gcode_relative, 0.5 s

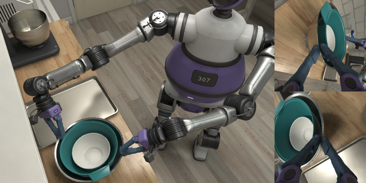R 637 -496 126, 42 47 -78, -8 -84 -54, 3. L 628 -242 128, 35 -76 -55, 10 -55 83, 1. Camera 974 -87 970, -59 -18 -79, -29 96 0

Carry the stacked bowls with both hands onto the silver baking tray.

T1 G91 G1 X-23.1 Y-9.5 Z36.7 A0.2 B0.1 C-0.9 S0.0
T2 G91 G1 X-19.8 Y-10.3 Z37.5 A-0.2 B0.2 C-1.0 S0.0
